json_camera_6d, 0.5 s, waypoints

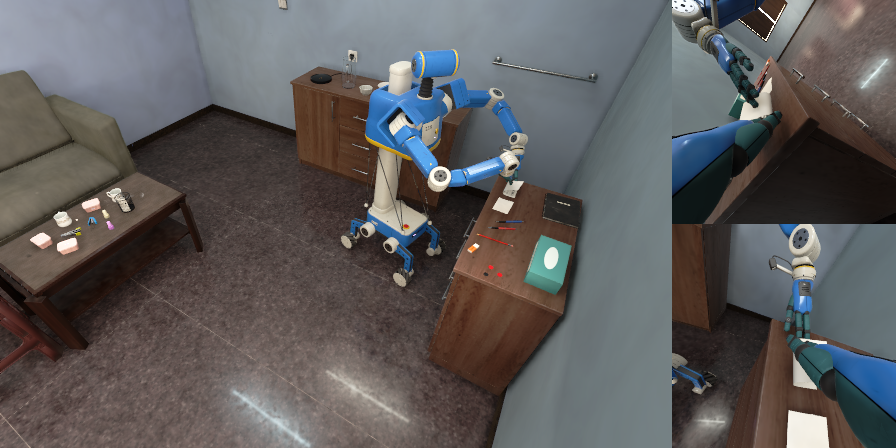R 815 -183 1833, -27 69 67, 82 -20 53, 30, tips 55 104 74, 27 144 96, 5 154 102. L 988 -244 1998, 20 83 53, 37 -56 74, 30, tips 55 -104 75, 27 -143 97, 4 -153 103. Base. Camera 1427, 1 -74 -68
{"right": {"position": [0.815, -0.183, 1.833], "rotation": [-0.503, -0.697, 0.511, 0.822, -0.203, 0.532], "gripper": 0.030, "thumb": [0.055, 0.104, 0.074], "index": [0.027, 0.144, 0.096], "middle": [0.005, 0.154, 0.102]}, "left": {"position": [0.988, -0.244, 1.998], "rotation": [-0.909, -0.044, 0.415, 0.366, -0.561, 0.742], "gripper": 0.030, "thumb": [0.055, -0.104, 0.075], "index": [0.027, -0.143, 0.097], "middle": [0.004, -0.153, 0.103]}, "base": [0.000, 0.000, 0.000]}

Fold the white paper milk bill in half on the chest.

{"right": {"position": [0.807, -0.163, 1.856], "rotation": [-0.467, -0.751, 0.467, 0.824, -0.177, 0.539], "gripper": 0.029, "thumb": [0.055, 0.104, 0.074], "index": [0.027, 0.143, 0.096], "middle": [0.005, 0.154, 0.101]}, "left": {"position": [0.989, -0.241, 2.003], "rotation": [-0.906, -0.051, 0.420, 0.368, -0.586, 0.722], "gripper": 0.028, "thumb": [0.056, -0.104, 0.075], "index": [0.029, -0.136, 0.104], "middle": [0.004, -0.155, 0.098]}, "base": [0.000, 0.000, 0.000]}
